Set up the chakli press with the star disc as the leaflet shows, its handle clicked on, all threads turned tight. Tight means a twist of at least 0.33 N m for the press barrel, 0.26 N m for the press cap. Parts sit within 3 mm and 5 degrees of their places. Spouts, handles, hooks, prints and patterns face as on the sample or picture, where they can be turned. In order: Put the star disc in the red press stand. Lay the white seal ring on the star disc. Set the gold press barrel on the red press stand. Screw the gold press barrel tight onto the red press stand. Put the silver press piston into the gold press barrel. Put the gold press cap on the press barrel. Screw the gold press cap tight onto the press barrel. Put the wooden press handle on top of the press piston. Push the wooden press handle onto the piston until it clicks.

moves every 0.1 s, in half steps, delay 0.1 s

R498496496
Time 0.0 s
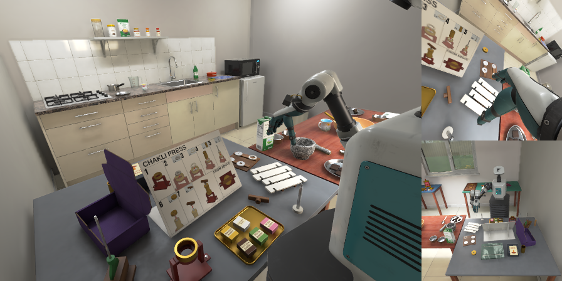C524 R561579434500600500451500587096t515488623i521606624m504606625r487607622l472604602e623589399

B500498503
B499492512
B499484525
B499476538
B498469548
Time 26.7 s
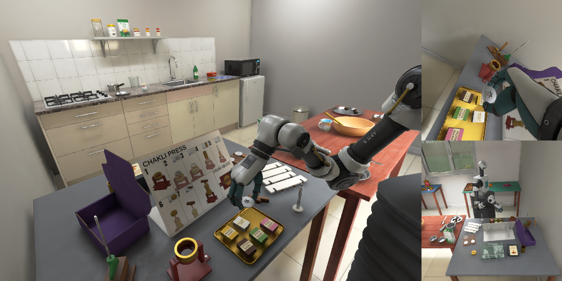C524 R520602373500600500414500450038t515519624i523573625m506572625r489542556l478542551e602600402

hold
hold
R485500491
R469502482
R442504469
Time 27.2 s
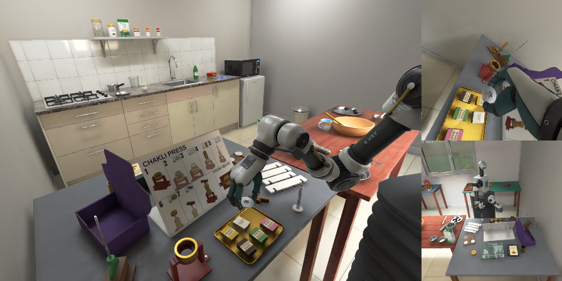C524 R518602372500600500413500450038t515519624i523573625m506572625r489542556l478542551e601600401

R421506458500498500500
R409508453
R405508453
R405508453502498502500
R407508453
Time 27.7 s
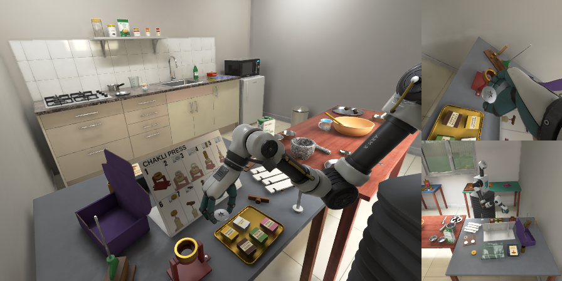C524 R498605363501600499414500449038t515519624i523573625m506572625r489542556l478542551e586599380

R407508453
R411508457
R430504466500498502500
R453502477
R477500487500500502500
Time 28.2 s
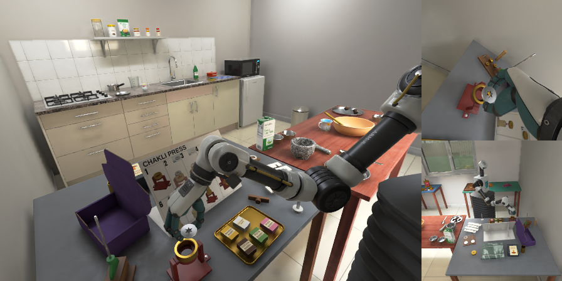C524 R477607353501600500415501447038t515519624i523573625m506572625r489542556l478542551e571588367

R494498494
hold
hold
hold
R502510498
R502522498
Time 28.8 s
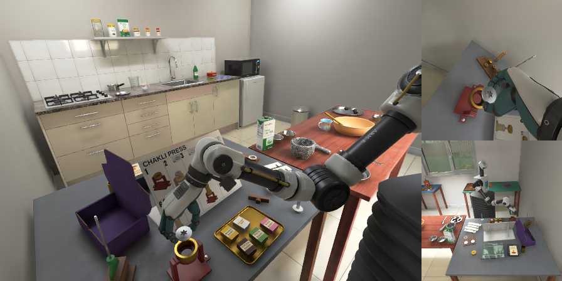C524 R475608352500600500415500447038t515519624i523573625m506572625r489542556l478542551e569586366

R502538498
R502542498
R502538498
R502526498
R502510498
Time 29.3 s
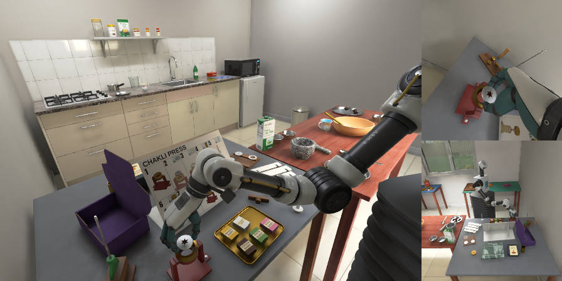C524 R475617352500600500415500447038t515519624i523573625m506572625r489542556l478542551e571588366

hold
hold
Rt500506499i499497499m501497499
Rt500499500i500499500m500499500
Rt500498500i500502500m500502500
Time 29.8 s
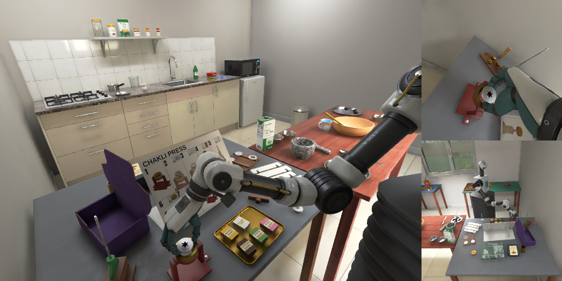C524 R475618352500600500415500447039t515519624i523573625m506572625r489542556l478542551e571589366

Rt500496500i500504500m499505500
Rt500494500i500509500m500509500r500499502l500499501
Rm500509500r501497503l501498505
Rt500498500i500504500m500506500r500499506l500499503
Rm500501500r500499504l501499506
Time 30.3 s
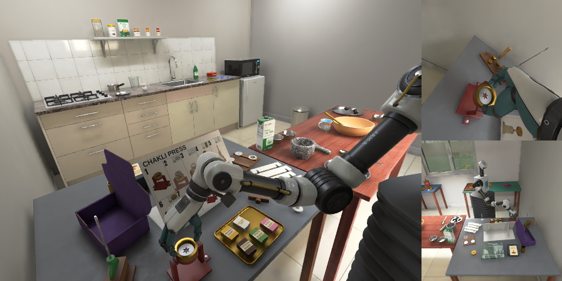C524 R475618352500600500415500447054t515512624i523581625m506581625r490540558l478540554e571589366

R502492498r500500503l501499504
R502482498r500500502
R502468498r500500502l500499502
R502452500r500500502
R502448500r500500502l500500501
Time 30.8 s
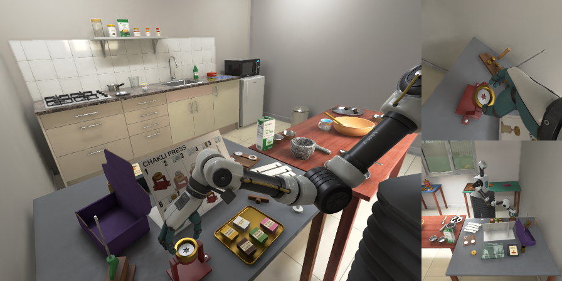C524 R475615352500600500415500447054t515513624i523581625m506581625r490540563l479539559e571588366

R502456500r500500502
R504474498
hold
R502494498r500500501
hold
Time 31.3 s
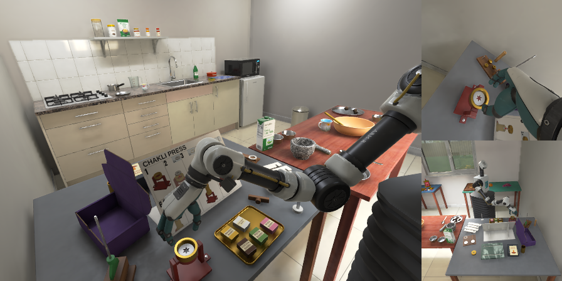C524 R475608352500600500415500447054t515513624i523581625m506581625r490540566l478539559e569586365

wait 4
R511498509500508500500t500498500i500501500m500501500
R521498521500516500500
R537502544500532500500
R552504563500546500500
R565508580500558500500
